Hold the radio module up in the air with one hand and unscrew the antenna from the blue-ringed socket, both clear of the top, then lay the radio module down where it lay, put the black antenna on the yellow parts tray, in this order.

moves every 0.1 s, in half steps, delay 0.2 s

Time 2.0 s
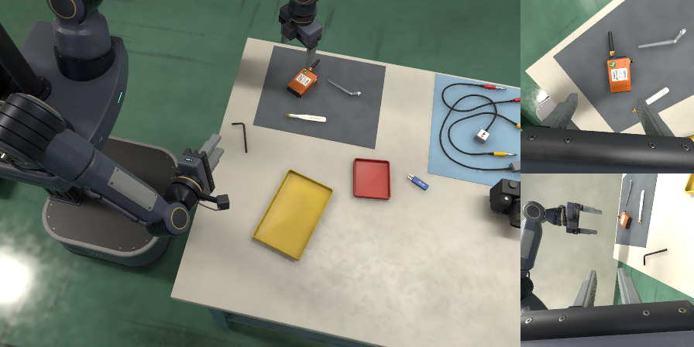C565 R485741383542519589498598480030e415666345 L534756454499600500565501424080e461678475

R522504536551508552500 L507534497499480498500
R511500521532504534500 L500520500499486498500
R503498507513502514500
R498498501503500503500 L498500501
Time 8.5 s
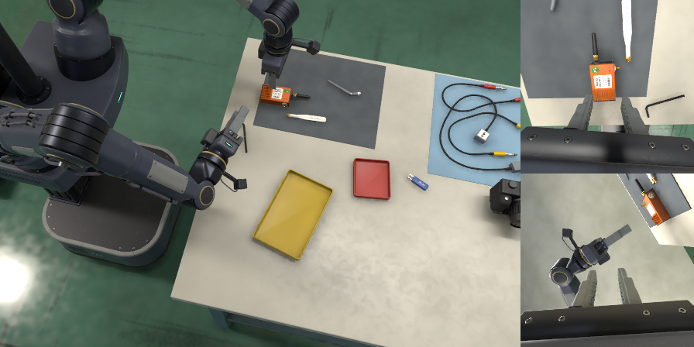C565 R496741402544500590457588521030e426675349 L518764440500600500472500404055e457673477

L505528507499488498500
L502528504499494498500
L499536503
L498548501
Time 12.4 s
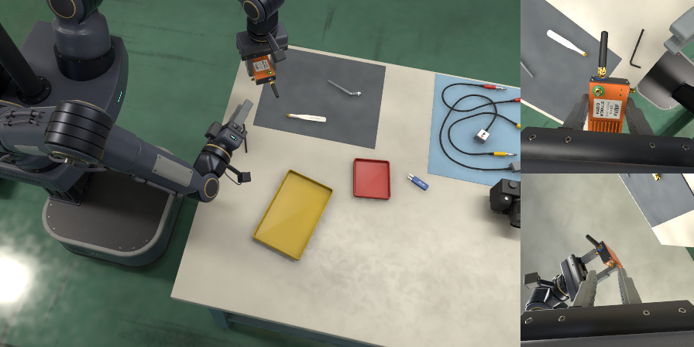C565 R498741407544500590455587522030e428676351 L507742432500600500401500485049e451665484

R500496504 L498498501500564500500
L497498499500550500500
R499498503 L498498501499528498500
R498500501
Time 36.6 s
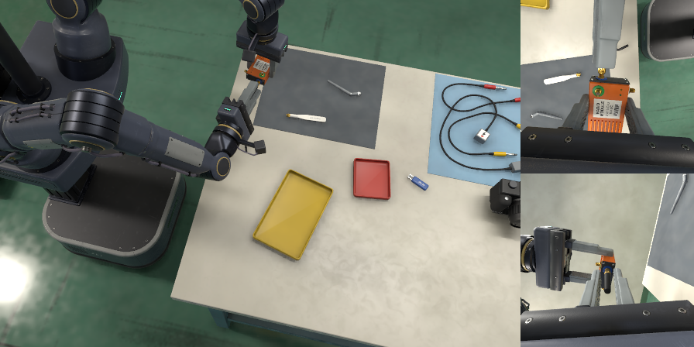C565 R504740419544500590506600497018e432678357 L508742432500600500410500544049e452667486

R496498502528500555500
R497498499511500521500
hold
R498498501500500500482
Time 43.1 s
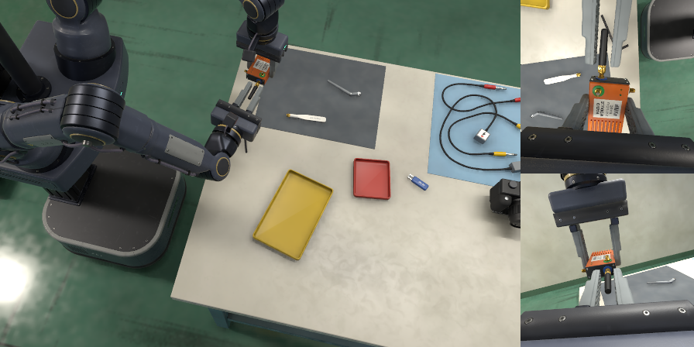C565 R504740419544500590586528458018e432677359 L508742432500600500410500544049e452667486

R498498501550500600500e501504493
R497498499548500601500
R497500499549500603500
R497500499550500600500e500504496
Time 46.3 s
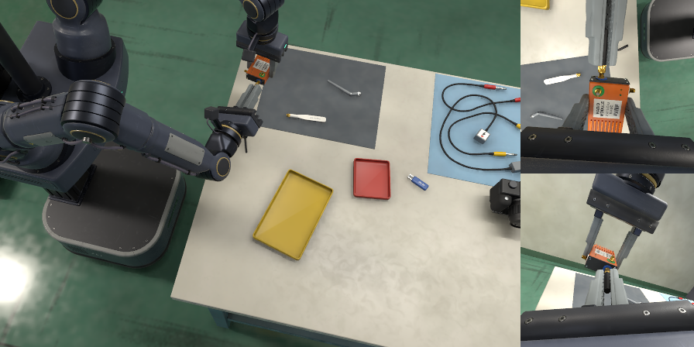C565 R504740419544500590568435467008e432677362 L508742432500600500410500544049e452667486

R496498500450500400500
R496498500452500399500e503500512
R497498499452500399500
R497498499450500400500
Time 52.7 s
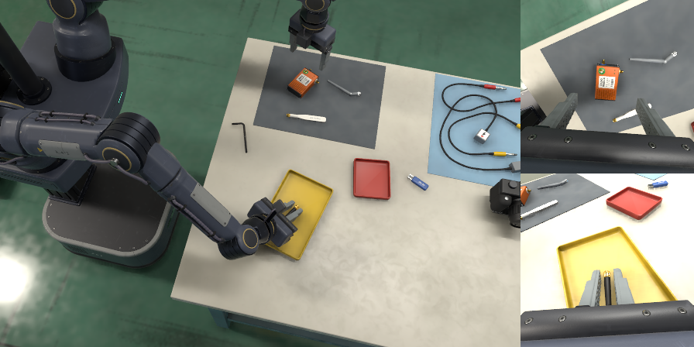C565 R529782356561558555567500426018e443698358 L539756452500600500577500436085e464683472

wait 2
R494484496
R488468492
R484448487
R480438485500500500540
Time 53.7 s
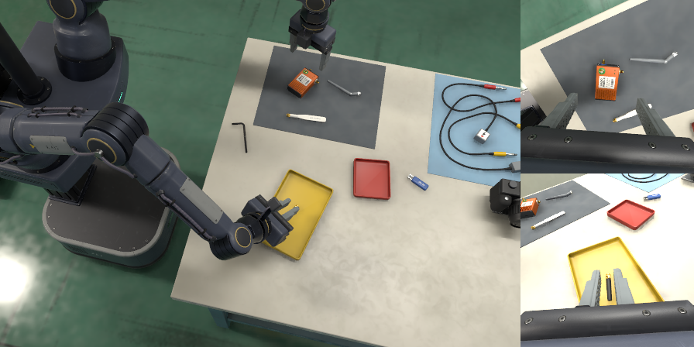C565 R524766352561558555567500426029e437685358 L539756452500600500577500436085e464683472

R484452489e487478499
R488466492
R494484496
hold
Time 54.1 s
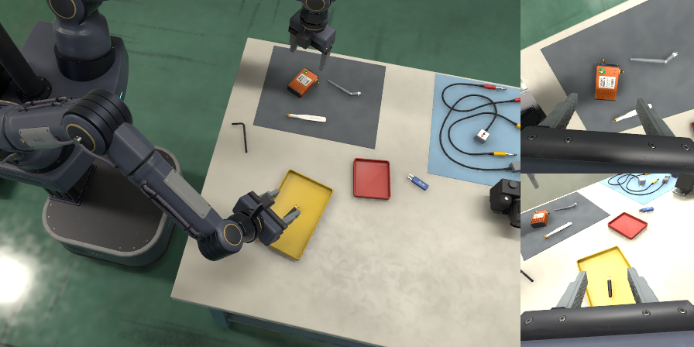C565 R521754349561558555567500426065e433678358 L539756452500600500577500436085e464683472

hold
hold
hold
hold
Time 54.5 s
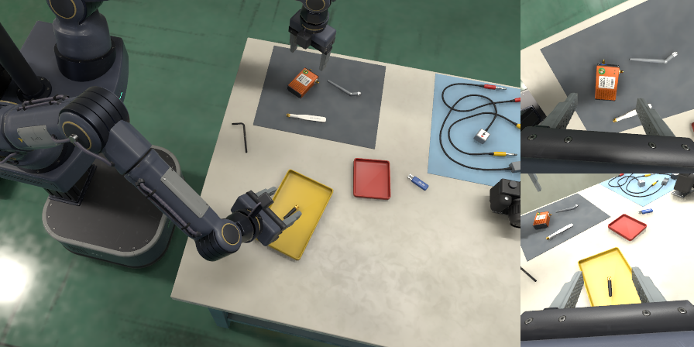C565 R521753348561558555567500426070e432678358 L539756452500600500577500436085e464683472

hold
hold
hold
hold
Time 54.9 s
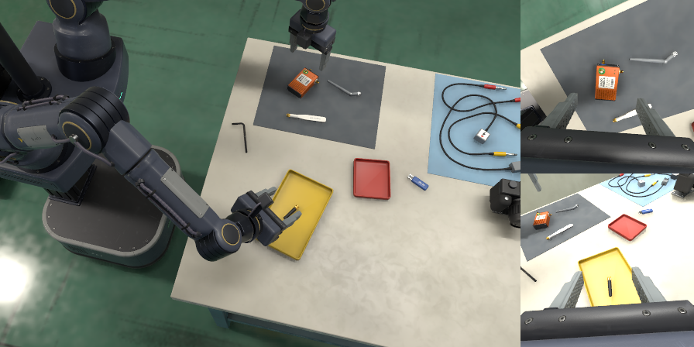C565 R521753348561558555567500426070e432678358 L539756452500600500577500436085e464683472

hold
hold
hold
hold
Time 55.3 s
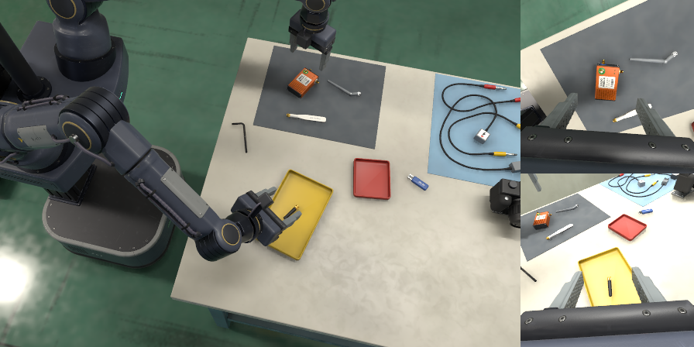C565 R521753348561558555567500426070e432678358 L539756452500600500577500436085e464683472

done
